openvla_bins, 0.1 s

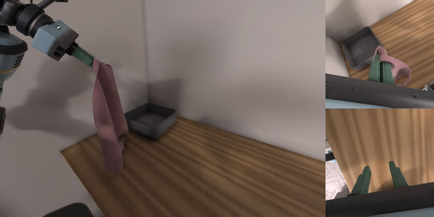R 267 230 131, 1 77 64, 58 -53 62, 40. L -202 -133 337, 60 42 68, 27 70 -66, 3. Base. Head 35 25. Camera 1188, 0 -91 -42

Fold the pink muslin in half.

128 128 128 128 128 128 94 141 119 121 127 134 126 0 128 128 128 128 128
